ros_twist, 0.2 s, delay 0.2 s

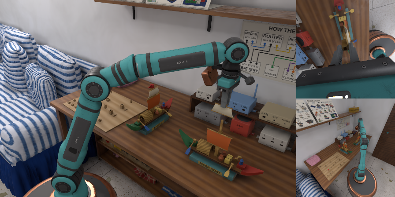R 532 -582 1119, -2 0 -100, -100 -5 2, 19. Base. Camera -299 -938 1609, 63 61 -48, 69 -73 -1

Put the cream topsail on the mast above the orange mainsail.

twist: {linear: {x: 0.001, y: -0.001, z: -0.002}, angular: {x: 0.00, y: 0.00, z: 0.00}}
gripper: {position: 0.000}
cmd_vel: {linear: {x: 0.000, y: 0.000}, angular: {z: 0.00}}
